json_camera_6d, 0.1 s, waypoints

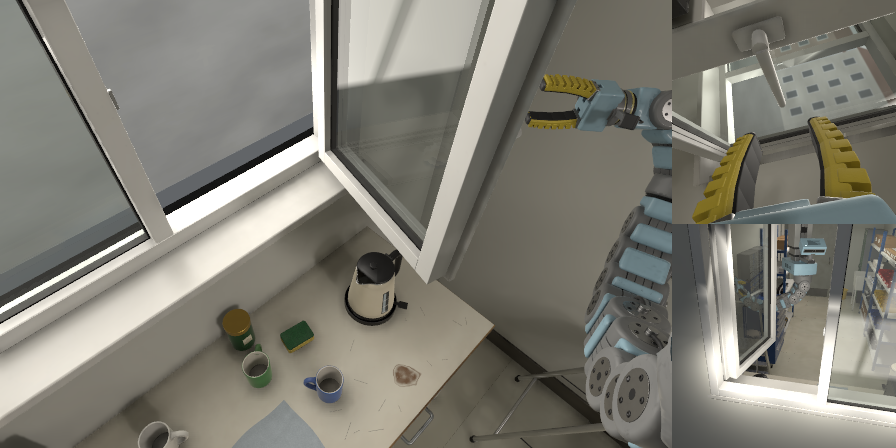R 378 -231 755, -99 -9 6, 1 -65 -76, 56. Base. Camera 2040, 2 -65 -76
{"arm": {"position": [0.378, -0.231, 0.755], "rotation": [-0.110, 0.754, -0.647, 0.014, -0.650, -0.760], "gripper": 0.056}, "base": [0.000, 0.000, 0.000]}

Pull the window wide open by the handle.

{"done": true}
